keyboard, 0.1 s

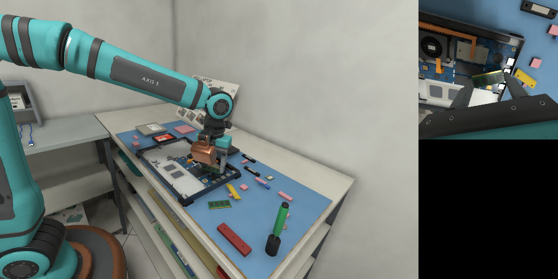R 28 369 553, 0 100 -1, 92 0 -39, 67. Camera 431, 2 43 90, 100 -5 0

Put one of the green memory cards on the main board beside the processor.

> a7 f1 w8 e6 x4
